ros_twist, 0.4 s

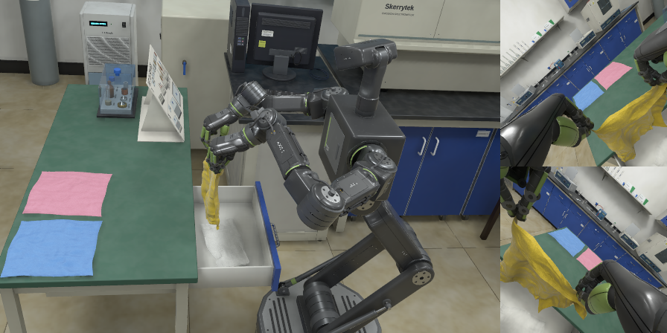R 484 -57 1045, 13 3 -99, 98 17 13, 0, tips 17 46 122, 23 55 126, 5 49 122, -10 43 56, -22 42 51. L 484 132 1093, 18 -3 -98, -97 15 -18, 0, tips 14 -41 124, 26 -46 124, 7 -47 126, -10 -43 56, -22 -42 51. Base. Camera 615 1368 1918, -15 -82 -55, -99 12 9

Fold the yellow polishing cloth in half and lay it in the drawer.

right_twist: {linear: {x: -0.051, y: -0.021, z: -0.016}, angular: {x: -0.01, y: 0.03, z: 0.00}}
right_gripper: {position: 0.000}
right_thumb: {thumb_x: 0.000, thumb_y: 0.000, thumb_z: 0.000}
right_index: {index_x: 0.000, index_y: 0.000, index_z: 0.000}
right_middle: {middle_x: 0.000, middle_y: 0.000, middle_z: 0.000}
right_ring: {ring_x: 0.000, ring_y: 0.000, ring_z: 0.000}
right_little: {little_x: 0.000, little_y: 0.000, little_z: 0.000}
left_twist: {linear: {x: -0.051, y: -0.020, z: -0.015}, angular: {x: 0.01, y: 0.07, z: 0.00}}
left_gripper: {position: 0.000}
left_thumb: {thumb_x: 0.000, thumb_y: 0.000, thumb_z: 0.000}
left_index: {index_x: 0.000, index_y: 0.000, index_z: 0.000}
left_middle: {middle_x: 0.000, middle_y: 0.000, middle_z: 0.000}
left_ring: {ring_x: 0.000, ring_y: 0.000, ring_z: 0.000}
left_little: {little_x: 0.000, little_y: 0.000, little_z: 0.000}
cmd_vel: {linear: {x: 0.000, y: 0.000}, angular: {z: 0.000}}
